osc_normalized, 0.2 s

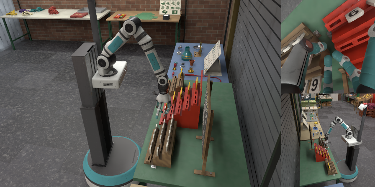R 498 -154 132, 5 -12 -99, 100 -7 6, 19, tips 0 -17 146, 113 -36 129, 10 14 147, -10 14 147, -113 -36 129. Base. Camera 569 -1501 1144, -15 83 -54, 99 15 -5

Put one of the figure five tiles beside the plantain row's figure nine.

[0.017, -0.262, 0.071, -0.081, -0.024, -0.024, 0.76, 0.000, 0.000, 0.000, 0.000, 0.000, 0.000, 0.000, 0.000, 0.000, 0.000, 0.000, 0.000, 0.000, 0.000, 0.000, 0.000, 0.000, 0.000]
